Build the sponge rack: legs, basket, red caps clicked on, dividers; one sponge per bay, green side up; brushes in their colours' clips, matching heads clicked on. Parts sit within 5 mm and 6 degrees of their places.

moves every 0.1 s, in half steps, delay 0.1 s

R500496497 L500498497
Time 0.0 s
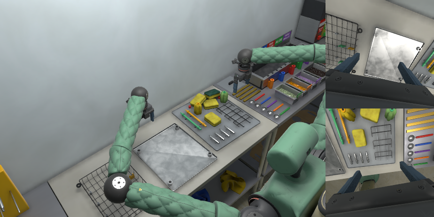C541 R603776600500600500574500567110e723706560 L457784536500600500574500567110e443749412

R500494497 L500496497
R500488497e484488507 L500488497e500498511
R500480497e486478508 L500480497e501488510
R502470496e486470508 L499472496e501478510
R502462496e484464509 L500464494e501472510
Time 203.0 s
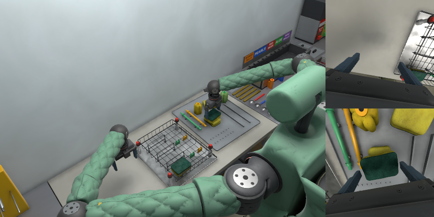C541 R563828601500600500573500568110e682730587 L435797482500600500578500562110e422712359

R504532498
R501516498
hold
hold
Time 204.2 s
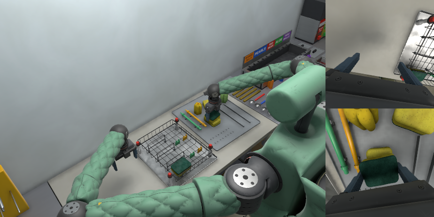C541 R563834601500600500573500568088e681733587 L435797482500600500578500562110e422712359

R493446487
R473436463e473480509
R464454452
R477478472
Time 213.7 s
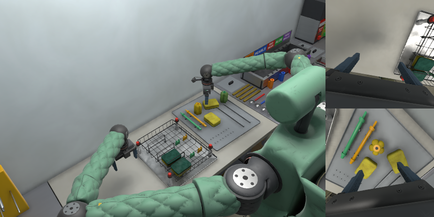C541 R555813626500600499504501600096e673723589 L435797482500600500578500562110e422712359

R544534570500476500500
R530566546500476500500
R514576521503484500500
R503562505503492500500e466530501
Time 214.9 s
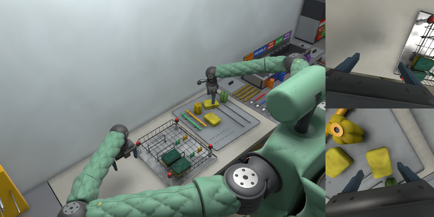C541 R565829642500600500483500599096e672730589 L436797482500600500578500562110e422712359

hold
hold
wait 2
R500498497
hold
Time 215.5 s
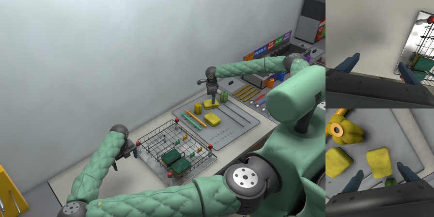C541 R565829642500600500483500599096e672730589 L436797482500600500578500562110e422712359

R502496497
hold
R503500500500498500500
R504516501500496500500
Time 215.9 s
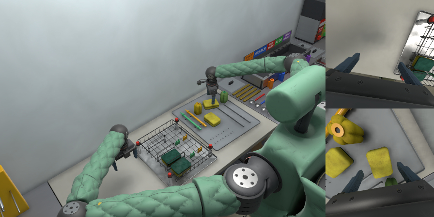C541 R565829642500600500483500598096e672730589 L436797482500600500578500562110e422712359

R507532501500494500500
R507540498
R504540498500498500500
R503538500
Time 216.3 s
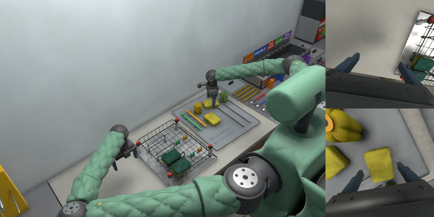C541 R565836642500600500480500598096e671733588 L436797482500600500578500562110e422712359

R503532500
R501516498
hold
hold
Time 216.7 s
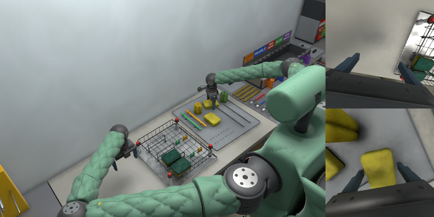C541 R565842642500600500479500598096e670736588 L436797482500600500578500562110e422712359

R501496498500500500462
hold
R501498498
hold
hold
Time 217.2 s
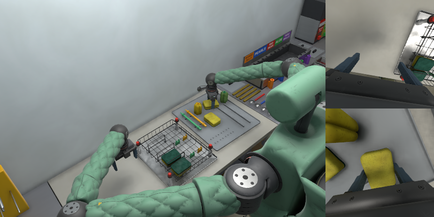C541 R565842642500600500479500598069e669736588 L436797482500600500578500562110e422712359

hold
hold
hold
hold
R501472498499500502500e492494501 L526496522509500489500
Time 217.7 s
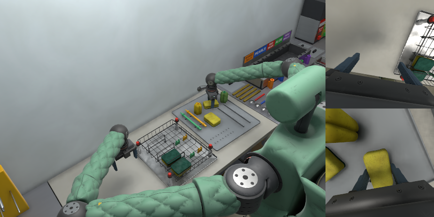C541 R565842642500600500479500598058e670736588 L436797482500600500578500562110e422712359

R500442497497498508500e502478504 L553494546518500476500
R495412494491494521500 L576492569529500467500
R489402481484492533500 L589490582534500460500
R489432481486494527500 L565492556522500472500
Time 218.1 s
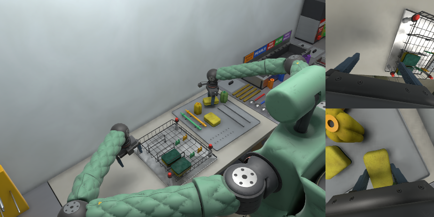C541 R565832641493600497477502597058e675732588 L445796491515598512577481561110e422714361

L527496521509500489500
hold
hold
hold
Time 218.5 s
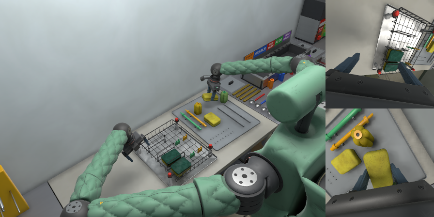C541 R563824639482598490474505597058e680731587 L453796498527594521574466558110e422718363

hold
R492486481495498509500 L519494512506500492500
R481476462492496519500 L535494530512500484500
R472468448490494525500 L548494542519500479500
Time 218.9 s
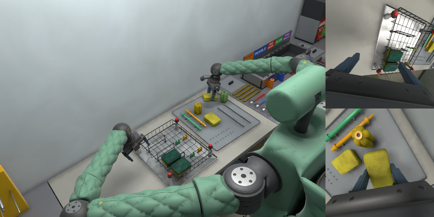C541 R563824639481598490474505596058e681731587 L453796499528594522573465558110e422718363

R465462437487492530500 L559492554522500474500
R450456415481490541500e517526491 L576488572528500464500e499544547
R439454396477488548500e519534489 L590486586534500456500e502558552
R436450387475488552500e517546485 L597484591538500454500e506578558
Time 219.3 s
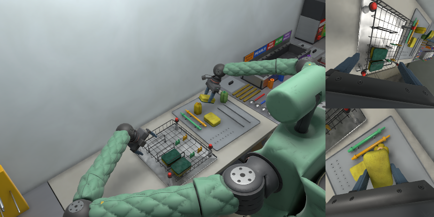C541 R554816624459588478466508594058e689734584 L467794512547580537563440550110e422725368

R434446380474486553500e511556483 L598484592540498452500e512598563
R439446386475486552500e502562484 L592482587538498454500
R442448392476488550500e495568484 L587482583537500456500
R446448394477488548500e488576483 L585482579534500456500e542636566
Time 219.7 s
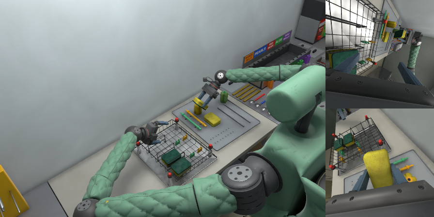C541 R540805600434563459454509588058e694743581 L487791531569548555538412530110e424742379

R446450397477488548500e480584480 L584482578533500457500e556644569
R446448397477488548500e470592477 L577482573531498463500e570652567
R445446391476488550500e461606469 L577486567526498470500e586660565
R452450402477488546500e455614463 L570490557516500479500e584636561
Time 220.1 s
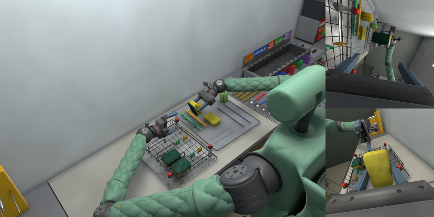C541 R529795578422529445444506583058e693759576 L504788549578512562509401507110e434770391

R463462423482490536500e456616456 L567494550507500491500e562584564
R477474449489494524500e462592460 L561496545
Re474550478 L550496539
R498494493 L536496525
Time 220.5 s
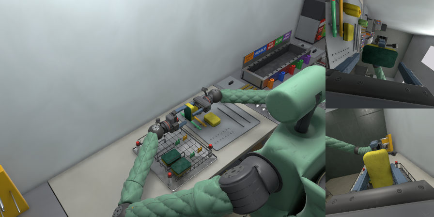C541 R521787562422501438438500578058e687779568 L518787561579500562500400500110e446789403

hold
L501496498
hold
hold
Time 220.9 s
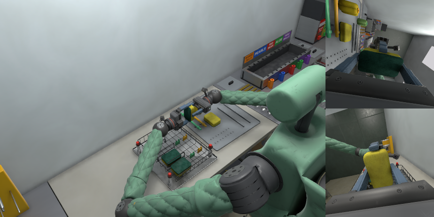C541 R520787562422500438438500578058e687781567 L523787564578500562500400500110e448789407

hold
R500498497
R498498496 L498498496
hold
R498498496
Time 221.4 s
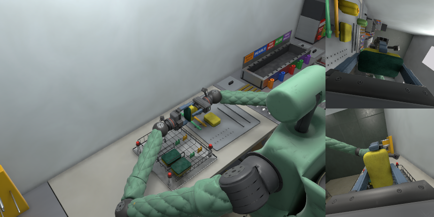C541 R520787562422500438438500578058e687781567 L523787564578500562500400500110e448789407

hold
hold
hold
L500496497500500500482
R500496497
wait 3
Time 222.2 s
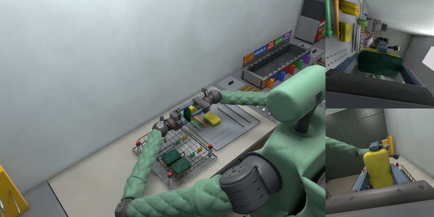C541 R520787562422500438438500578058e686781567 L523787564578500562500400500110e448789407

hold
hold
hold
hold
